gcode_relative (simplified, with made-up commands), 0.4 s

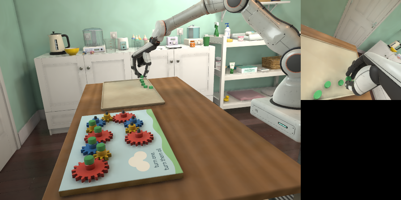R 621 -538 71, 0 0 -100, 87 -49 0, 13, tips 21 48 176, 34 83 178, 9 84 177, -14 58 85, -30 58 77. Base. Camera 798 786 348, -16 -94 -31, -98 18 -5

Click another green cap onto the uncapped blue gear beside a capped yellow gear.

G91 G1 X37.2 Y81.3 Z22.6 A-0.2 B-0.3 C3.9 S0.4
M100 (ring) -0.8 0.9 -3.9
M100 (little) -1.1 1.5 -4.1
